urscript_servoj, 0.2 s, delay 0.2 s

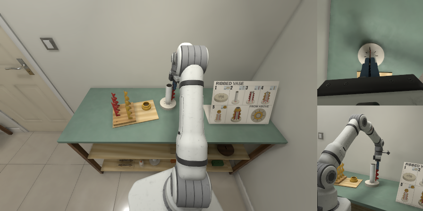R joints 20 42 77 0 60 -113, 663 -216 962, 1 0 -100, -100 -5 -1, 2. Torso joints 492. Camera 0 125 1525, 66 -22 -71, -31 -95 0
servoj([0.3442, 0.7372, 1.3431, 0.0012, 1.0534, -1.9689])
rq_move(249)
set_torso([0.492])

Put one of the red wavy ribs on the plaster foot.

servoj([0.3405, 0.7447, 1.3638, 0.0012, 1.0251, -1.9654])
rq_move(255)
